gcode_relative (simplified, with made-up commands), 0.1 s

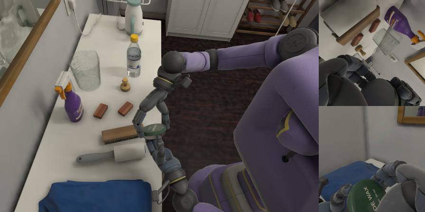R 516 -170 204, -9 66 -75, 99 16 1, 68, tips 17 4 106, 26 87 106, 7 87 106. L 520 -154 186, 13 -66 74, -14 73 67, 61, tips 17 -2 106, 26 -79 106, 7 -79 106. Camera 633 126 735, -22 -56 -80, -97 23 11

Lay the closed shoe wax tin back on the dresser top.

T1 G91 G1 X0.5 Y-0.9 Z0.7 A0.0 B0.0 C0.0 S53.0
T2 G91 G1 X0.0 Y0.0 Z0.0 A0.0 B0.0 C0.0 S45.9
